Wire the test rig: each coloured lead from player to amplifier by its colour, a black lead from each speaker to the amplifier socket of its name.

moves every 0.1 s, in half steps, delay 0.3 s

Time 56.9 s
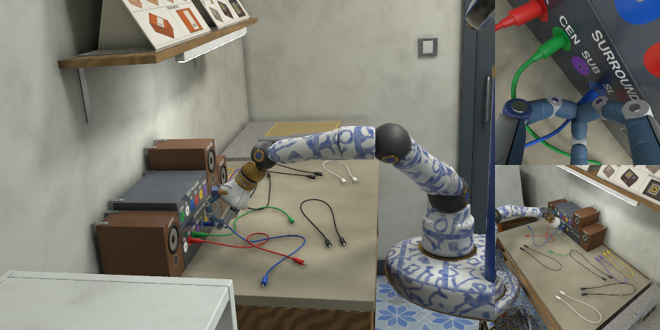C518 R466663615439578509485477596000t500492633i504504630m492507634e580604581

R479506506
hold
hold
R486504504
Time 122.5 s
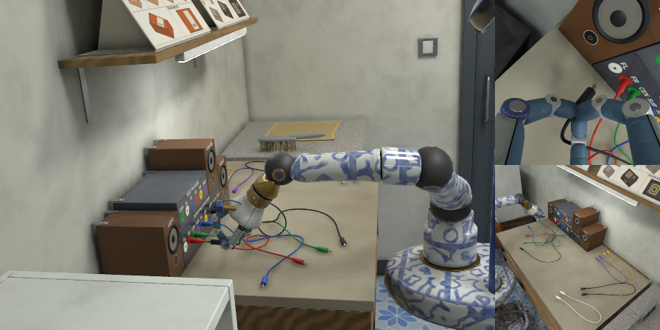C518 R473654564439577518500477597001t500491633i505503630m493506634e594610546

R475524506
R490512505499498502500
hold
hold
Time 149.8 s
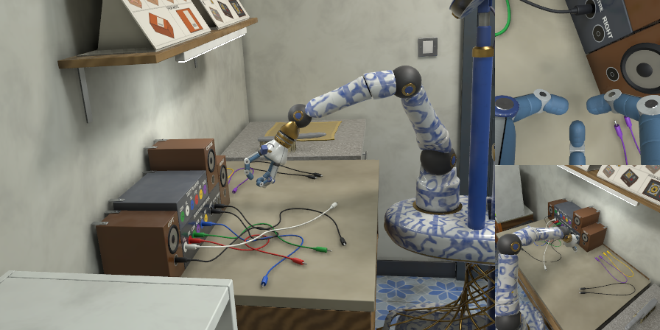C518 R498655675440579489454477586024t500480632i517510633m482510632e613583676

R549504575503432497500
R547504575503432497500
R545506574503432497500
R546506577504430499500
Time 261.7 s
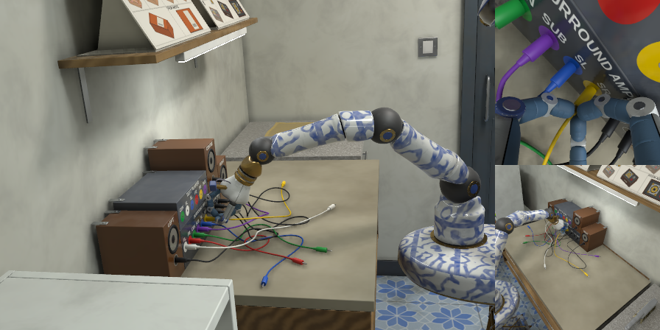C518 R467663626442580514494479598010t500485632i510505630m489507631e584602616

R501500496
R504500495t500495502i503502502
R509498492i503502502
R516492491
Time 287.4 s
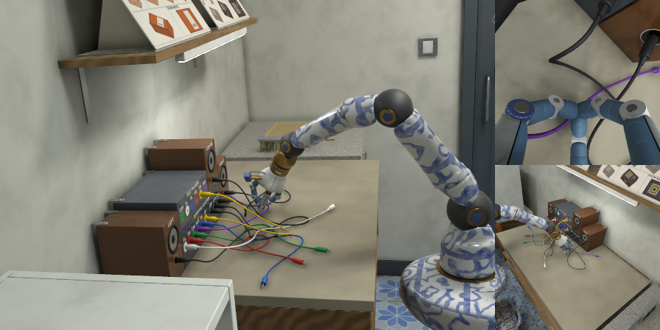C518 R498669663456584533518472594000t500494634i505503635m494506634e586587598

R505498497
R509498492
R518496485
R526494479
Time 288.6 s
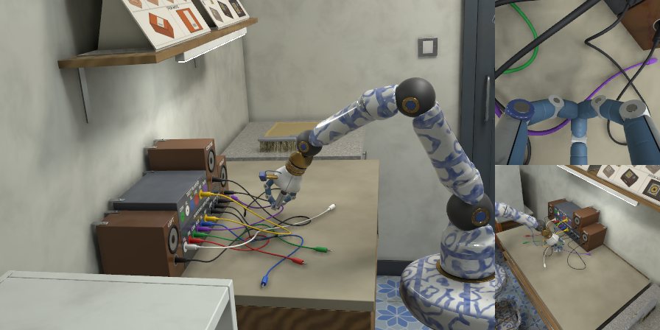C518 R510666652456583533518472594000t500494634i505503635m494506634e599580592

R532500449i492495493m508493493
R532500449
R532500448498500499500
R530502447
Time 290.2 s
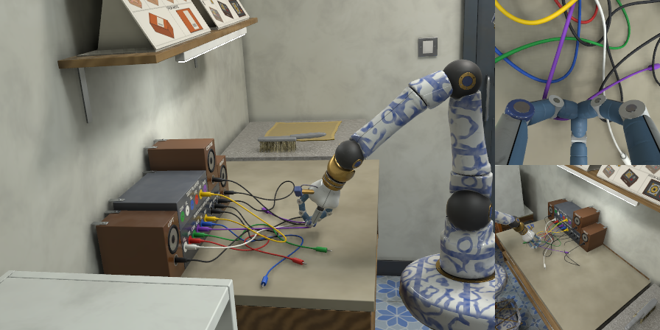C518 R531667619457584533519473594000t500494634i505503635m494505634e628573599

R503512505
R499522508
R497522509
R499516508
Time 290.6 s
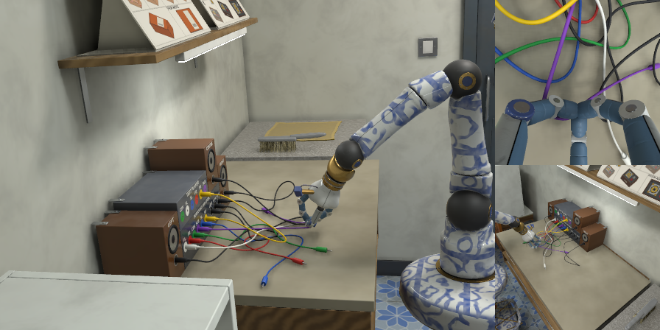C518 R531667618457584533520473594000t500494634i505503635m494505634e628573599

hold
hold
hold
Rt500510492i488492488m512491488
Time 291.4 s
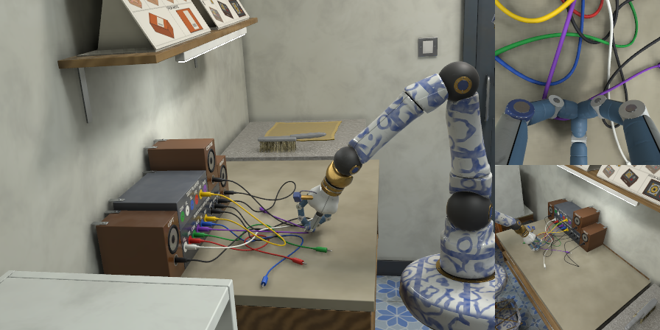C518 R530671620457584533519473594000t500494634i505503634m494505634e624573593

Rt500490499i508505501m492504501
R499500502m497502500
hold
hold
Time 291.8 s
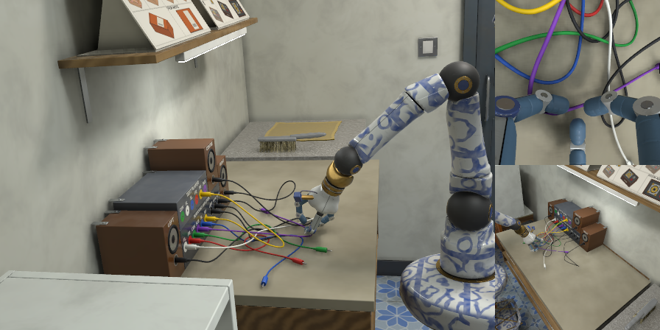C518 R531671620457584533519473594022t500480634i516509633m484510632e624573593

Rt500501500
R500496500m500499500
R500488500t500502500
R500478500t500502500
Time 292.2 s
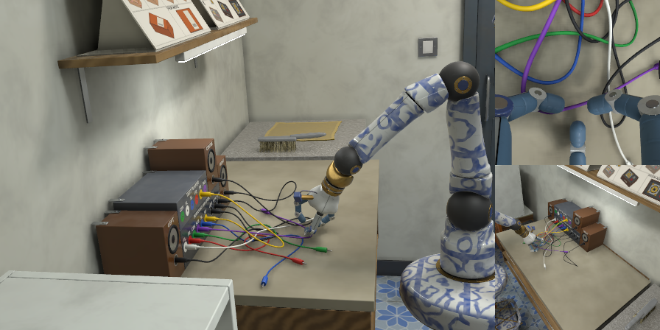C518 R531671620457584533519473594027t500476632i518510632m482511632e624573593

R500466500t500503501
R500458500
R500456500
R500464500
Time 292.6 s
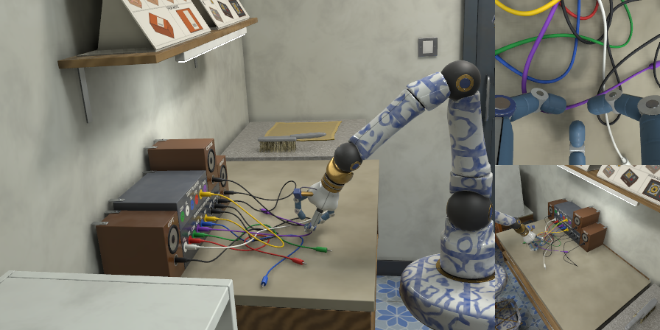C518 R531668620457584533519473594026t500478632i518510632m482510632e626573596

hold
R498496499
hold
hold
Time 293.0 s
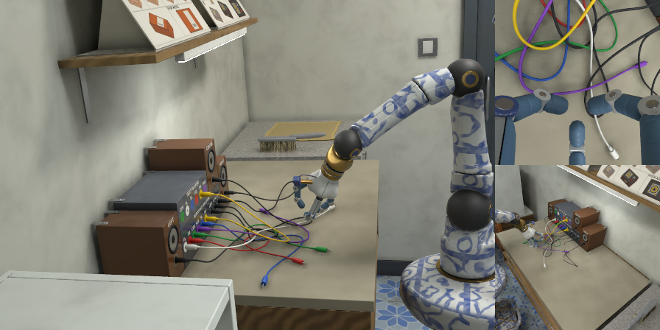C518 R531660620457584533519473594024t500480633i518510632m482510632e631573603

R492492512t500504500i496498500m503499501
R480488527m504498501
R463488553500504500500t500501500i498499500m502499500
R448490573502508501500t500506496i492495495m508495495
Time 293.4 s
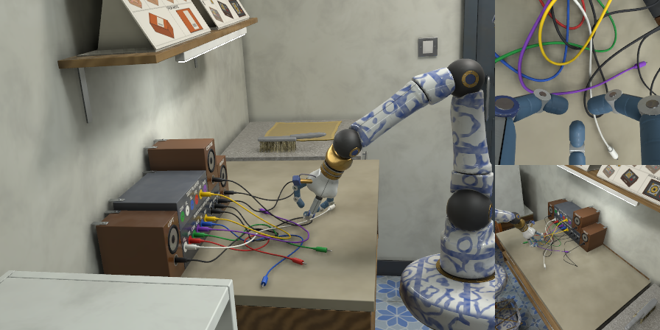C518 R530660620457584533519473594024t500480633i518510632m482510632e631573603

R437494587503510503500t500501500i499499500m502499500
R436508590503510503500t500505497i493496496m507496496
R446528581502508501500t500498502i502501502m498502502
R459540560500506500500i502501502
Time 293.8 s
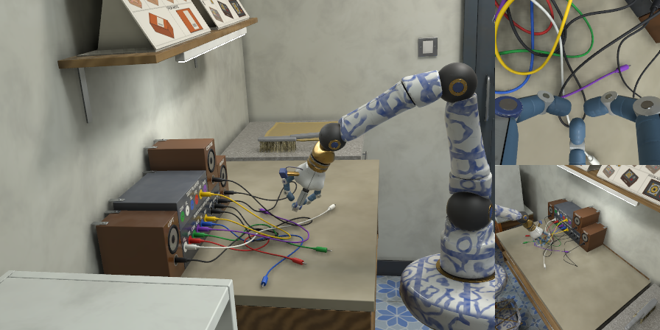C518 R522657632458584534522473594013t500485631i512507631m488507631e622573591

R475536536t500498502
R489526520m498501501
R497514508
hold
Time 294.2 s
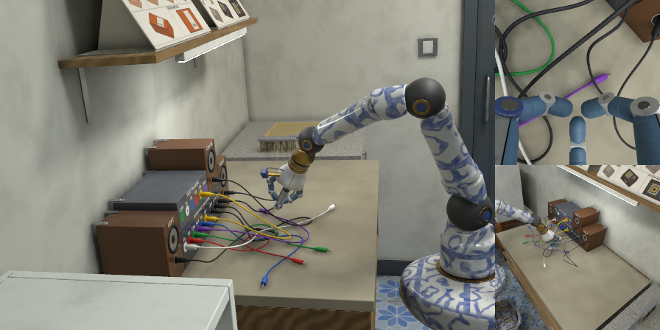C518 R511663647460584537527472592013t500485632i512507632m488507632e601579584

hold
hold
R494506504
R490512511
R487520515
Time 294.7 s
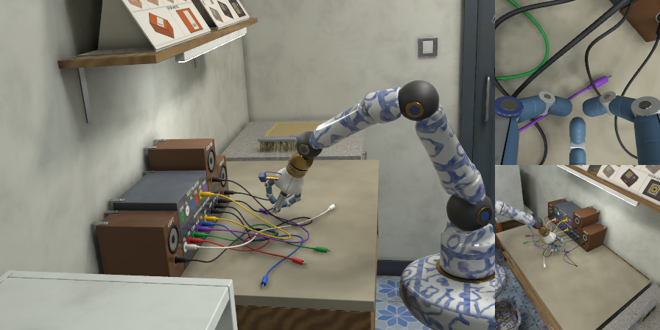C518 R510666649460584537527472592014t500485633i513508633m487508632e598581585

R487524513
R491526509
R496526505499502502500
R500522500
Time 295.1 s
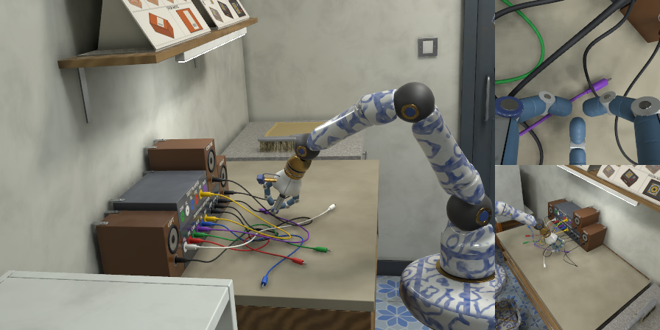C518 R509668651460584537527473592014t500485633i513508633m487508632e595582586

R502518501500500500500
hold
R500504500
Rm499500501
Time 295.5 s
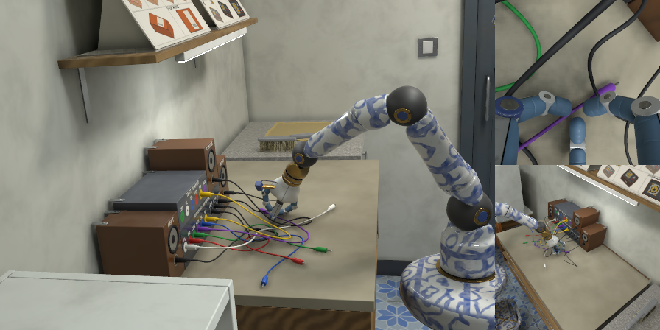C518 R507674652459584537528473592014t500485633i513508633m487508632e591584587

hold
Rt500499500
hold
R500506500
hold
Rt500499501
Rm498499501
hold
Rt500502501i498499500m501498501
Rt500505501i496497500m503497501
Rt500505500
Rt500505500i496497500m504497500
Rt500505500i495498500m504497500
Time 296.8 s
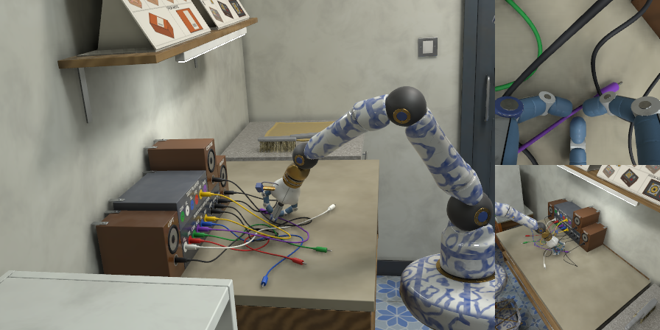C518 R507675652460584536528473592014t500485632i513507633m488508632e591584587

Rt500505500i495498500m504497500
Rt500505500i495498500m504496500
Rt500506499i494497499m502497499
Rt500501499m500498499
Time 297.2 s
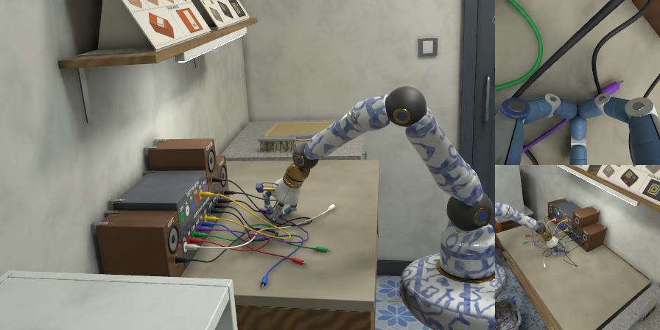C518 R508675652460584536527473592003t500491633i508504633m492506633e591584587

Rt500503498i496498497m503496498
Rt500505496i493496494m506494495
Rt500507496i492495493m508493495
Rm508494494
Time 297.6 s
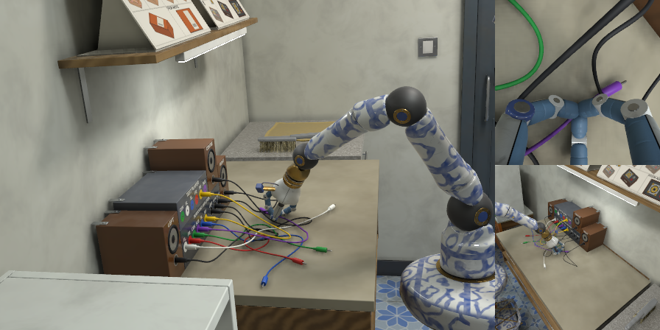C518 R508675652460584537527473592000t500494634i507504636m493507634e591584587

hold
hold
R498496499t500508494i489494490m510492491
R498490499t500511492i486492487m514490488
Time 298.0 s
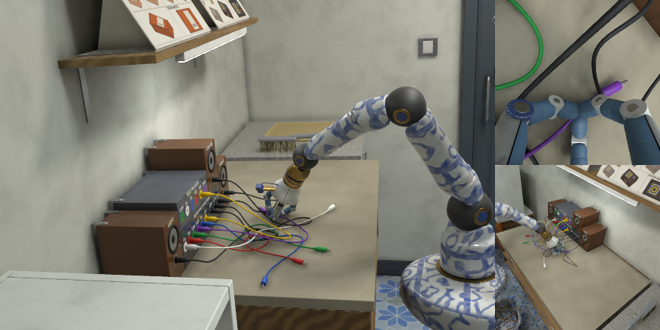C518 R508675652460584537527473592000t500494634i506503635m493506634e591584587

R497482501t500510493i487493489m512490490
R500476500t500507495i491495492m509493493
R500474500t500506496i493495494m507493494
R500476500
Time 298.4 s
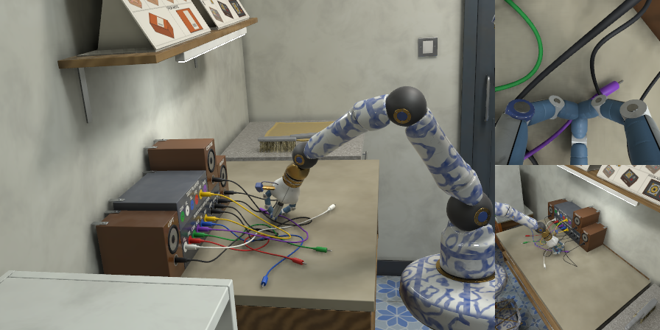C518 R507674652460584537527473592000t500494633i505504634m493506634e591584587

R500486500
hold
hold
hold
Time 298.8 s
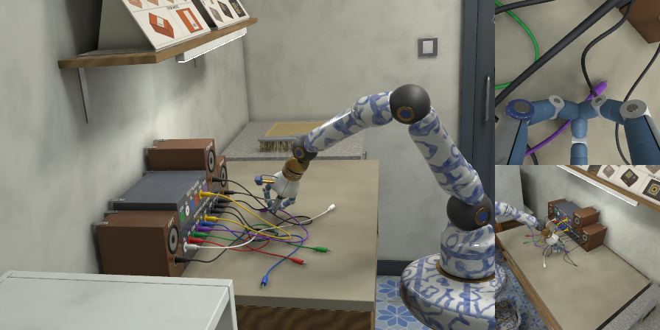C518 R507669652460584537527473592000t500494633i505504634m493506634e593583587

R500492500
R501484503
R501472504497500497500
R500462506492500491500
R501454509487500487500
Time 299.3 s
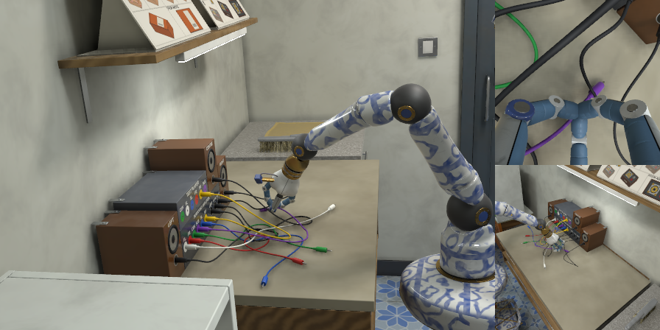C518 R507668652459584537527473592000t500494633i505504634m493506634e594583587

R504450512486500485500
R509452518486500485500i492495493m508493494
R513454519486500485500
R521458526486506485500
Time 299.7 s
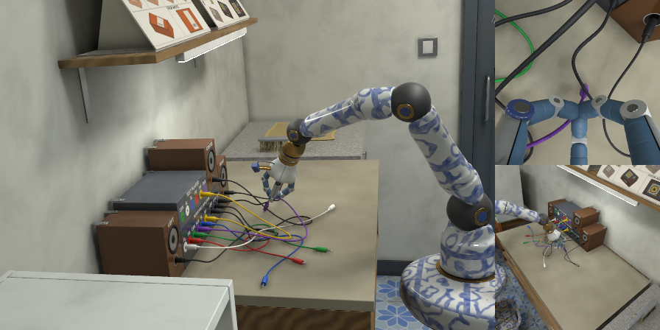C518 R508659653465589531526477594000t500494634i505504634m493506634e594582589

R528462530486514485500i493495494
R534470537489520488500
R538480538492522493500t500507495i491494492m509493493
R542488537495522496500t500506496i493495494m507493494
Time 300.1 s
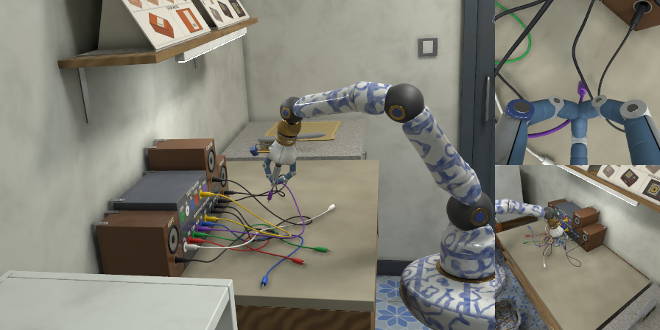C518 R512650658477595523526484595000t500494634i505504634m493506634e592583594

R544494538498522499500
R544496540500522500500
R542498537500520500500
R537500534503518499500
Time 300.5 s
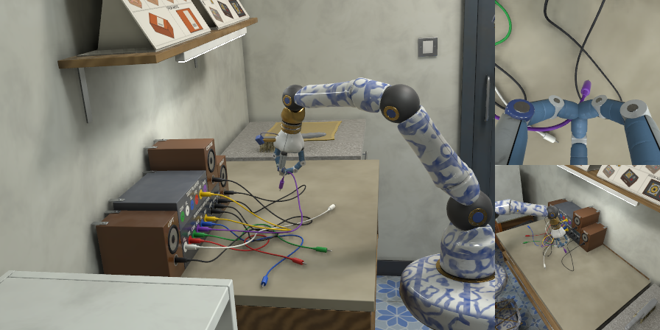C518 R521646666484597520541487590000t500494634i505504634m493506634e590584598

R531500527503516499500
R521500518500510500500
R515500511500506500500
hold
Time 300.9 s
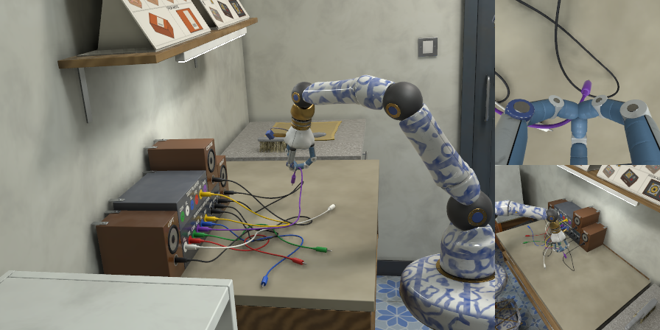C518 R530646673488596523553487584000t500494634i505504634m493506634e592583599

hold
hold
hold
R504504501
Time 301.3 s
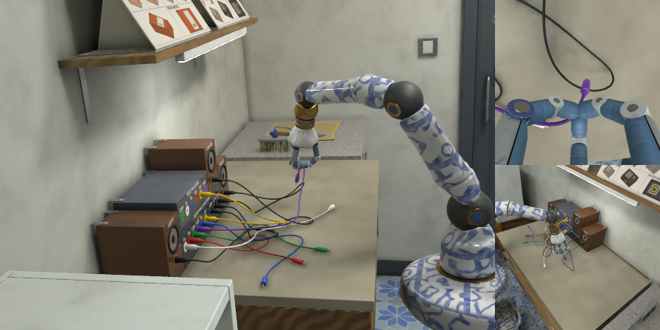C518 R532646675488596524557487581000t500494634i505504634m493506634e593583599

R510510501
R520522498504502501500
R527530496509502505500
R529536495513502506500
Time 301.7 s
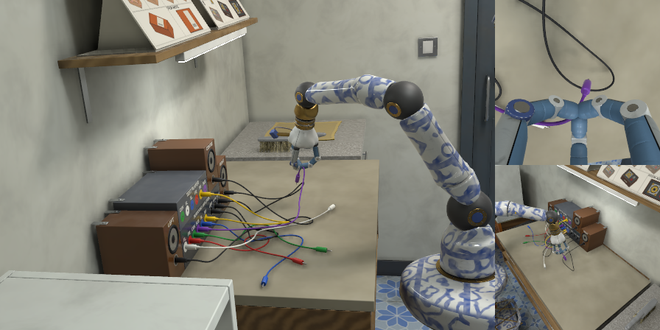C518 R533646675489596524557487581000t500494634i505504634m493506634e593583599

R530538493515502507500t500507495i491494492m509493493
R525540489516502508500t500508494i490494491m510492492e532486473
R521542488516502508500t500509494i489493490m511491491e527490475
R514544484516502508500t500508494i490494491m510492492
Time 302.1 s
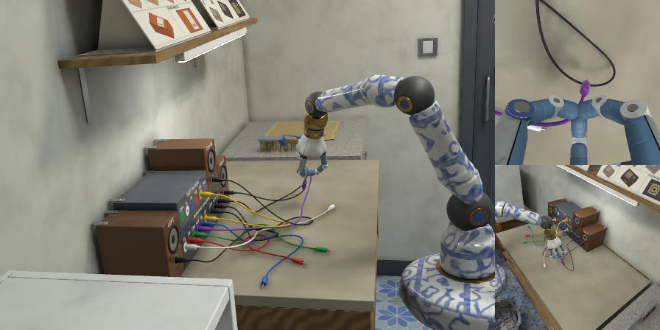C518 R538653675486594530558483579000t500494634i505504634m493506634e599580596

R512542483515502505500t500507495i491494492m509493493
R506540481515502505500t500506496i493495494m507494494
R504538482513502506500
R501532484509502505500
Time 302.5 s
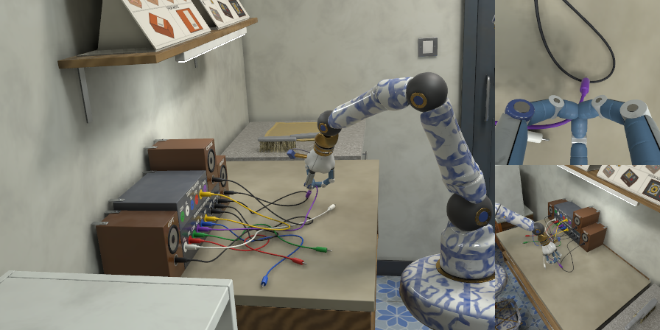C518 R542663672481589542561477576000t500494634i505504634m493506634e605577592

R503526486506500502500
R501520490
R500512494
hold
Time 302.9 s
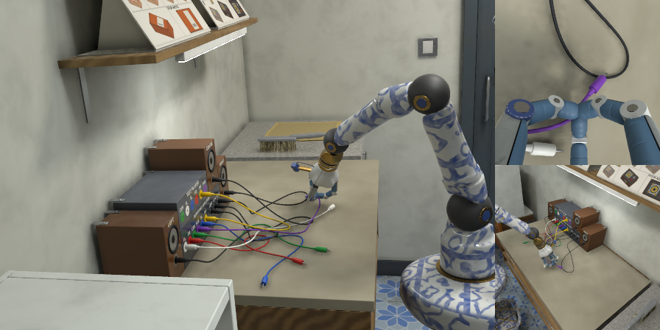C518 R542670669478584549563473573000t500494634i505504634m493506634e605578587

hold
hold
Rt500505496i494496494
Rt500499497i500499496m501497496
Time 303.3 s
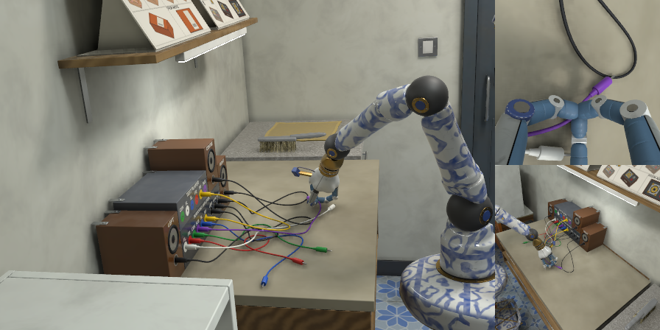C518 R542672668478584550562473573000t500494634i505504634m493506634e604578585

Rt500490499i508504498m493502498
Rt500487500i512506499m490504499
Rt500487500m489505500
Rt500493500i507504501m493503501
Rt500498500m497501501
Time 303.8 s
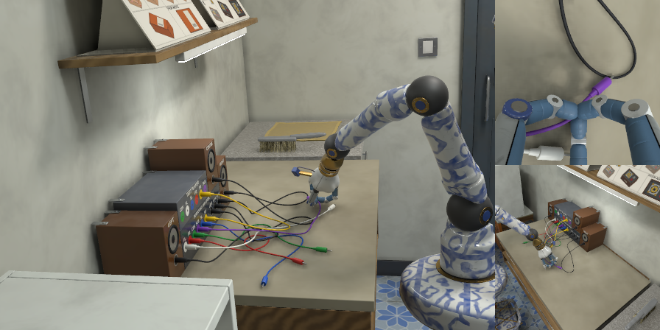C518 R542672668478584550562473573002t500491632i507504632m492506632e604578585

hold
hold
hold
R500498500
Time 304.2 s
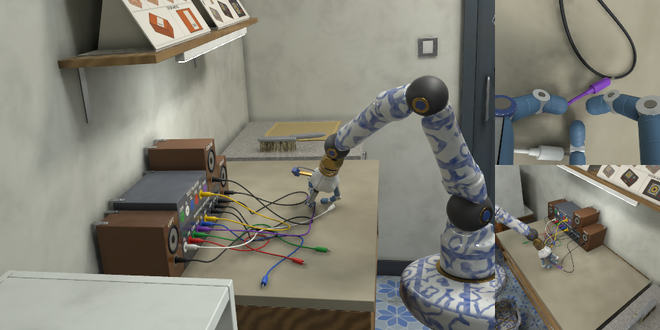C518 R542672668478584550562473573024t500479632i517510633m482510633e604578585

R500490500
R500480500
R500472500
R500466500
R500464500
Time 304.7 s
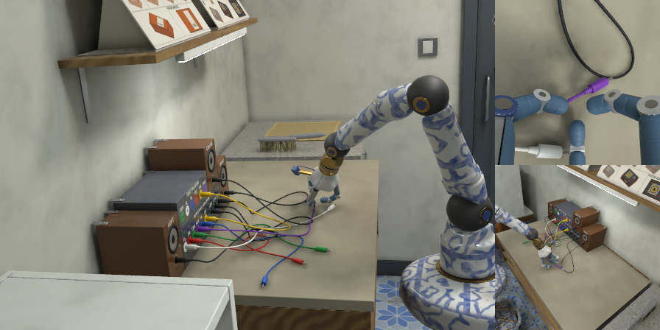C518 R542671668478584550562473573024t500480633i517510633m482510633e604578585

R500468500
hold
hold
hold
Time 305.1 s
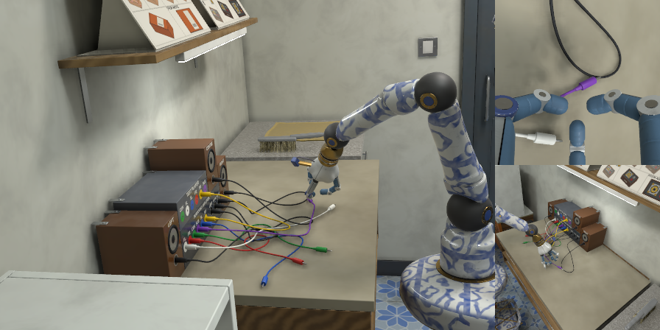C518 R542664668478584550562473573024t500480633i517510633m482510633e608577585

R494508511
R490518524
R486530535502500501500
R485534537
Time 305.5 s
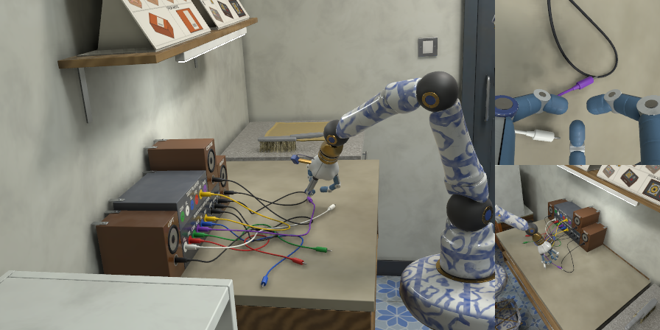C518 R542663668478584550562473573024t500480633i517510633m482510633e609576585

R489536528
R493536515
R498528506
R499518502
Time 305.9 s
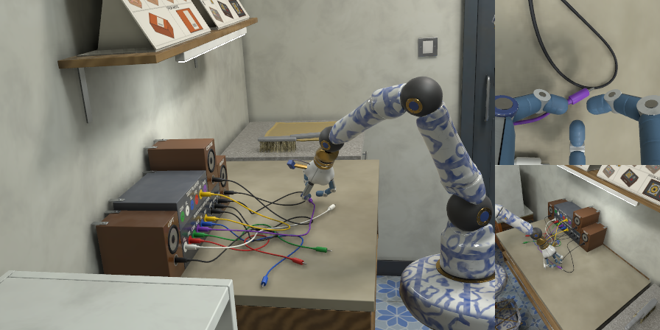C518 R539669675478584550563472573024t500480633i517510633m482510633e601579588

hold
R501502498
hold
hold
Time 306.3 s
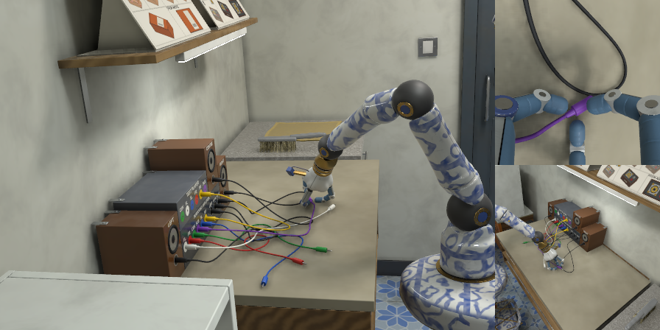C518 R539674677478584550562473573024t500480633i517510633m483510633e597581590

R502502501
R501504503
hold
Rm499500500
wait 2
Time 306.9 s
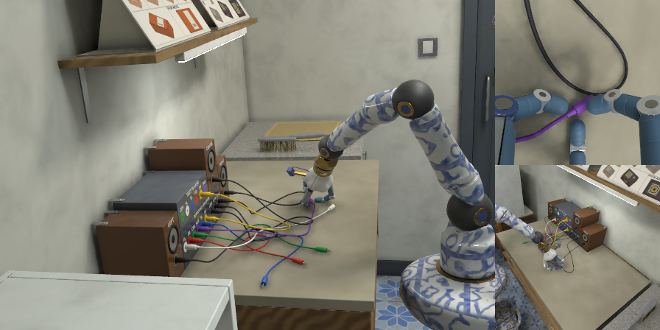C518 R539675676478584550562473573023t500480632i517510633m483510632e597581590

Rt500505500i495498500m504498500
hold
Ri495497500
Rt500504500i495497499m504497500
Ri500499500
R500504500t500501500m504497500
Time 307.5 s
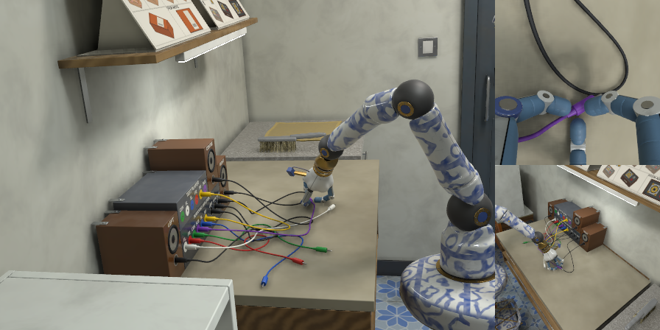C518 R539675676478584550562473573016t500484632i514508633m486509632e597581591

Rt500498500m504497500
Rt500499500m500499500
Rt500502499i497498498m502499498
Rt500504498i495498497m504498496
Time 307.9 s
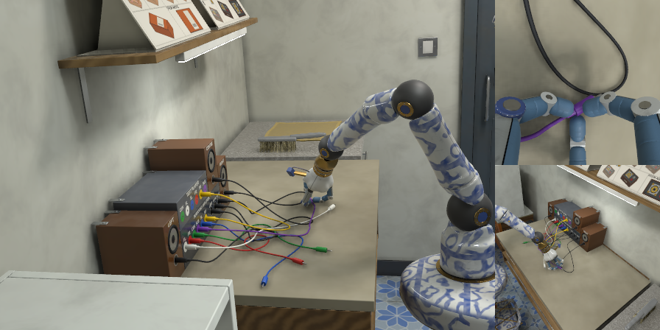C518 R539675677478584550563473573011t500486632i513508632m490506633e596581590

hold
hold
R500492500
R500480500i498499500
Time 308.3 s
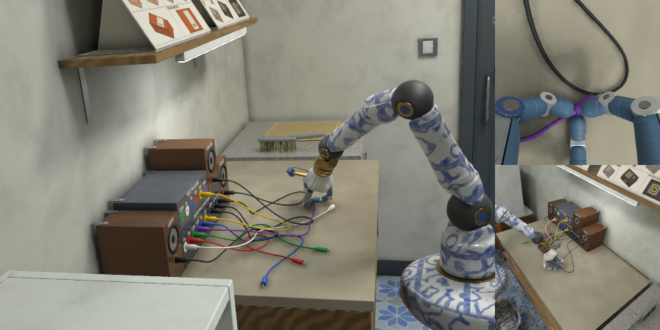C518 R539675677478584550562473573009t500487632i512506631m490506632e596581590

R500470500t500502499i498499500
R499464502t500503499m504497498
R500462500i498499500
R500462500t500504498i497498499m505496497
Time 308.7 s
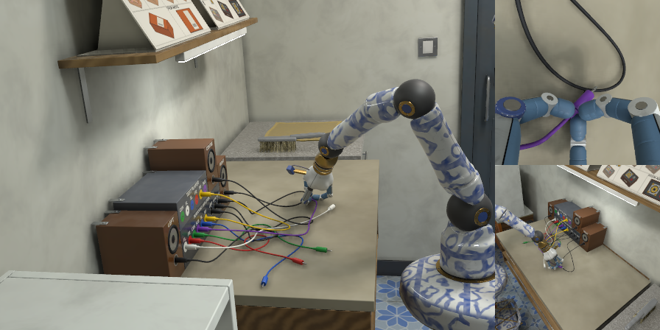C518 R539672676478584550562473573006t500488631i509505629m492506631e597581590

R500462500t500506497i496497497m506495495
R500468500i495497497m507495494
R500480500t500506497
R499492502i497499499m507495495
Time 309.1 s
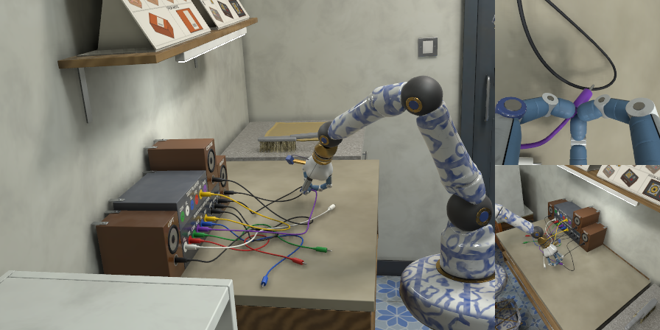C518 R539664676478584550562473573004t500488632i507504629m492506632e601579589

Rt500506497i496498498m508494494
hold
hold
R491488491t500506496m509493493
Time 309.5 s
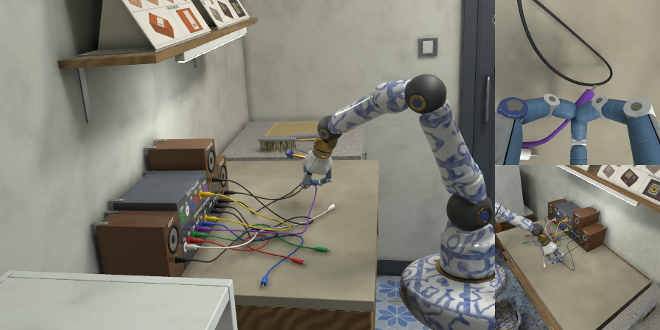C518 R539660677478584550562473573002t500490632i506503629m492506632e604578589

R479474480500498500500
R461450464501490503500
R449432451501480504500
R442418441501474504500
